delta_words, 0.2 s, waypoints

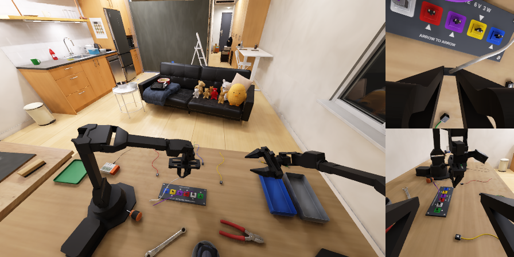R 259 486 356, -99 15 -2, -2 -2 100, 66. L -55 606 370, -17 98 -5, -98 -18 -8, 12. Camera 681, 0 62 78, 100 0 0

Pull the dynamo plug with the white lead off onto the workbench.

R right 0 L right 6 down 1 away 29 tipaway 10 ccw 6 tipleft 4 close 5
